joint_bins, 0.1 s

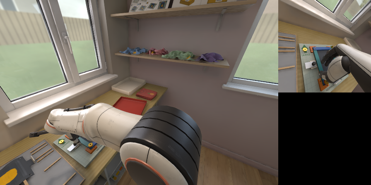R joints -16 -6 122 -49 47 53, 563 71 902, 1 1 -100, 90 -43 1, 30, tips 21 40 177, 34 92 178, 9 92 178, -14 57 94, -30 55 85. Torso joints 359. Base. Camera 7 95 1452, 64 -59 -49, -68 -73 0

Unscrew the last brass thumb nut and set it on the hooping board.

125 124 132 119 140 142 56 128 128 128 128 128 128 128 128 128 128 128 128 128 128 128 128 128 128 128
